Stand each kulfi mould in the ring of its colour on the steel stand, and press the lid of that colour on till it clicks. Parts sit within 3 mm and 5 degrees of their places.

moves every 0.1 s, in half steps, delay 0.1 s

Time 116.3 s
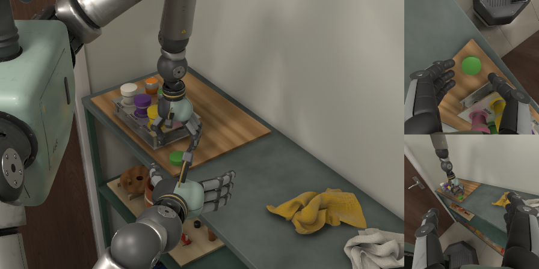C535 R489699499520529594596513476126t500425645i523574647m500574647r477574647e429724399 L476761613500600500402500522064t500541645i523461647m500459647r477460647e489618589

L497526501502500501500e528544471
L499540502e533560469
L500544500t500498500i500502500m500502500r500502500e531564474
L498536499i500501500m500501500r500501500e523554482
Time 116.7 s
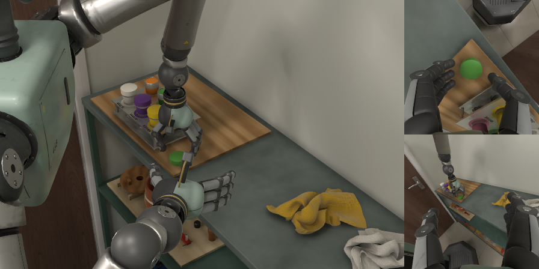C535 R489699499520529594596513476126t500425645i523574647m500574647r477574647e429724399 L476769613500600501402500522064t500541645i523461647m500460647r477461647e495630583

L498524499t500493500i500503500m500503500r500503500e515538485
L497512501t500499500i500501500r500501500e508522492
Lt500495500i500503500m500503500r500503500e502508495
Lt500502500i500500499m500502500r500501500
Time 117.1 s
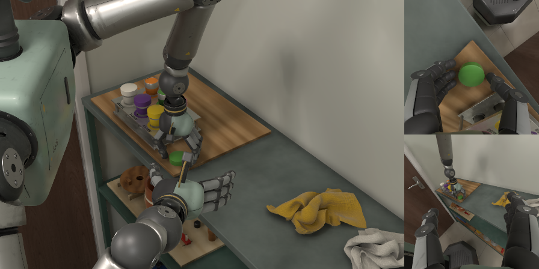C535 R489699499520529594596513476126t500425645i523574647m500574647r477574647e429724399 L476772613500600500402500522059t500538645i523463647m500461647r477462647e497635582

Lt500499500i500502500r500502500
Lt500496500i500505500m500505500r500504500
Lt500492500i500508500m500509500r500508500
Lt500489500i500510500m500512500r500511500
L496500500t500489500i500511500m500512500r500512500
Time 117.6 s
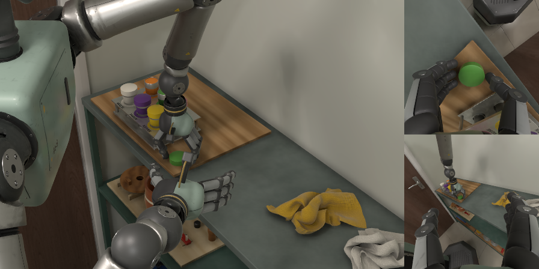C535 R489699499520529594596513476126t500425645i523574647m500574647r477574647e429724399 L476772613500600500402500522054t500534645i523467646m500463647r477466647e497635581

Lt500498500i500505500m500509500r500505500
Lt500502500i500505500m500501499r500505500
Lt500488497i500504499m500507498r500505499
Lt500475492i500509498m500513497r500511497
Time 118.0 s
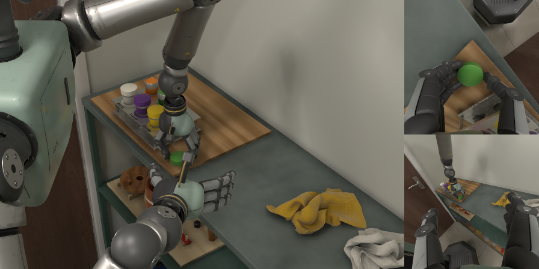C535 R489699499520529594596513476126t500425645i523574647m500574647r477574647e429724399 L476772613500600500402500522047t500531645i523475647m500466648r477476647e497635581

Lt500466486i500513496m500518496r500514495
Lr500514495
Li500515495m500520495r500515495
Lt500471487
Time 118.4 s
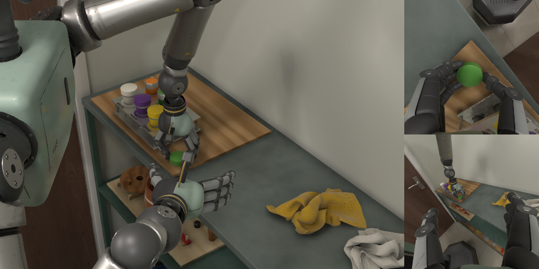C535 R489699499520529594596513476126t500425645i523574647m500574647r477574647e429724399 L476772613500600500402500522043t500526644i523476646m500466647r477477646e497635581

Lt500471488
hold
L499496502
L499482502e500494480
L497462503500498500500e499488462
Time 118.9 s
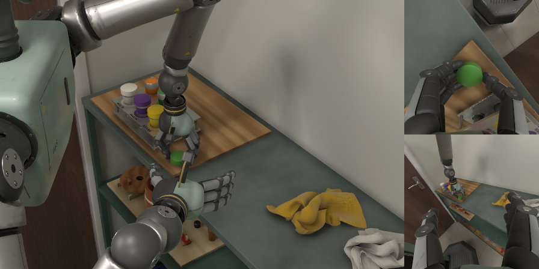C535 R489699499520529594596513476126t500425645i523574647m500574647r477574647e429724399 L476771613500600500402500522043t500527644i523476646m500466647r477478646e497634580

L493438510500496500500e495478452
L492420523500492500500e484458471
L489416539499490497500e477442503
L486422557499488497500e472442529
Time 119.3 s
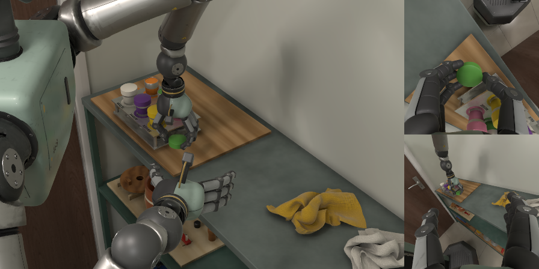C535 R489699499520529594596513476126t500425645i523574647m500574647r477574647e429724399 L475755618501600501401501517043t500527644i523476646m500466647r477478646e494625575

L482436575500486500500e473452547
L483448584500486500500e475464557
L479458591501486498500
L479466593501486498500
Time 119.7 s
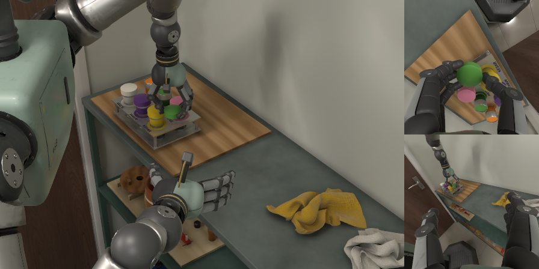C535 R489699499520529594596513476126t500425645i523574647m500574647r477574647e429724399 L471743635502600501400502506043t500527644i523476646m500466647r477478646e488617587

L479476593499484497500e470484578
L480484596499484497500e467490584
L479492591501484498500e471502577
L481498583501484498500e478510565
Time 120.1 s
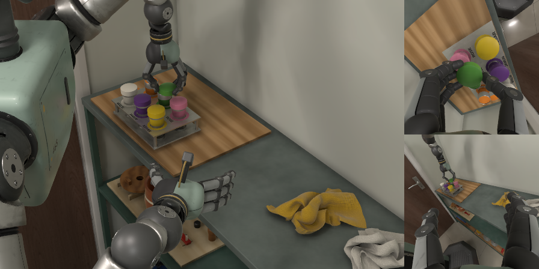C535 R489699499520529594596513476126t500425645i523574647m500574647r477574647e429724399 L467740656503600500400503494043t500527644i523476646m500466647r477478646e482615604

L485504559501488498500
L491508535500490500500
L495506515
L497500503503498499500
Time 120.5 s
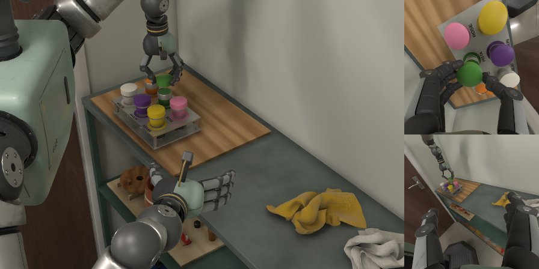C535 R489699500520529594596513476126t500425645i523574647m500574647r477574647e429724399 L465741665503600500401503487043t500527644i523476646m500466647r477478646e479618612

hold
hold
hold
hold
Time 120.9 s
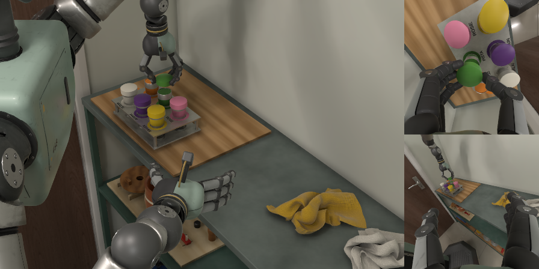C535 R489699499520529594596513476126t500425645i523574647m500574647r477574647e429724399 L465741665504600501401504487043t500527644i523476646m500466647r477478646e479617612

hold
L499498497
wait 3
L495512498498500499500
L493528495
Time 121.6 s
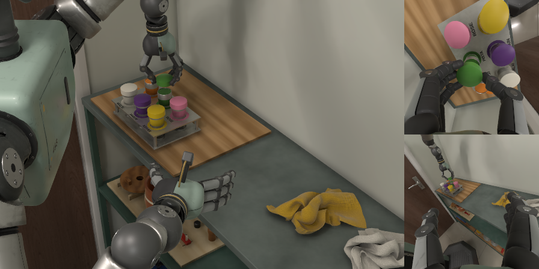C535 R489699499520529594596513476126t500425645i523574647m500574647r477574647e429724399 L465741665504600501401504487043t500527644i523476646m500466647r477478646e479617612

L495530496498500499500
L496526498
L498522499
L498516499
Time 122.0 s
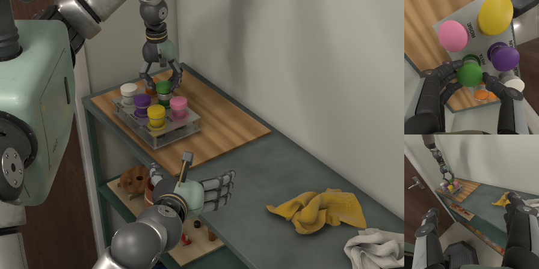C535 R489699500520529594596513476126t500425645i523574647m500574647r477574647e429724399 L464748664504600499401504487043t500527644i523476646m500466647r477478646e480622616

L498508499
hold
hold
hold
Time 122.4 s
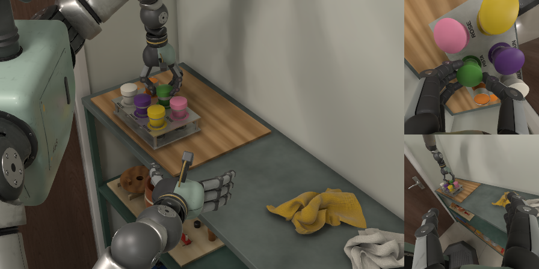C535 R489699499520529594596513476126t500425645i523574647m500574647r477574647e429724399 L464750664504600500401504487043t500526644i523476646m500466647r477477646e480623616

L497500497
L497504497
L498508499
L498510499
L499510497
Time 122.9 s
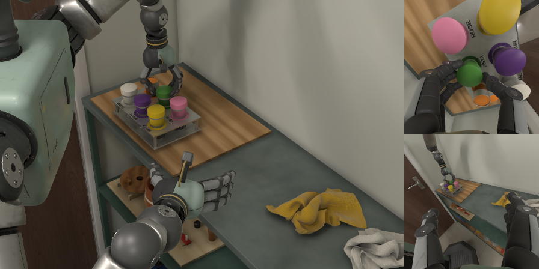C535 R489699499520529594596513476126t500425645i523574647m500574647r477574647e429724399 L464751664504600500401504487043t500526644i523476646m500466647r477478646e480624617

L497514497
L497518497
L499522497
L499500502t500470488m500520496
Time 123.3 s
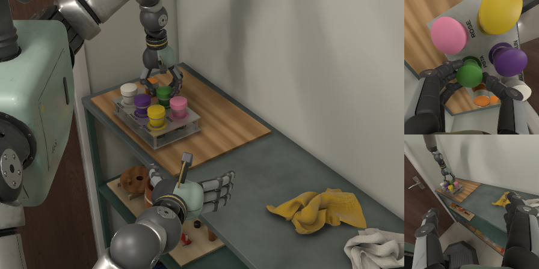C535 R489699499520529594596513476126t500425645i523574647m500574647r477574647e429724399 L464752664504600501401505487042t500526644i523476646m500466646r477478646e480625617

L498498499
hold
hold
hold
